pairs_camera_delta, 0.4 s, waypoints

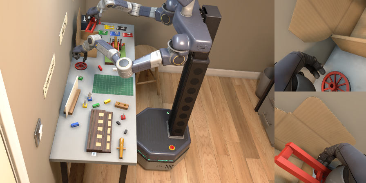R -307 -480 2065, -6 54 84, -97 -25 9, 42, tips 16 18 124, 24 75 126, 6 75 126, -10 43 56, -22 42 51. L -377 -217 1985, -12 72 68, 87 41 -27, 34, tips 15 -23 124, 24 -72 125, 6 -72 125, -10 -40 66, -22 -39 59. Base. Camera 2138, 12 -72 -69

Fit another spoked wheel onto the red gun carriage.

R: position x=+0 y=+0 z=+0 grip=-15 thumb thumb_x=+1 thumb_y=+18 thumb_z=-3 index index_x=-1 index_y=-9 index_z=-1 middle middle_x=+0 middle_y=-9 middle_z=-3 ring ring_x=+0 ring_y=+0 ring_z=+0 little little_x=+0 little_y=+0 little_z=+0 | L: position x=-5 y=+30 z=+33 rotation rx=+0.3 ry=+0.6 rz=+0.2 grip=+1 thumb thumb_x=+0 thumb_y=+0 thumb_z=+0 index index_x=+0 index_y=-1 index_z=+0 middle middle_x=+0 middle_y=+0 middle_z=+0 ring ring_x=+0 ring_y=+0 ring_z=+0 little little_x=+0 little_y=+0 little_z=+0 | base forward=+0 left=+0 turn_left=+0.0
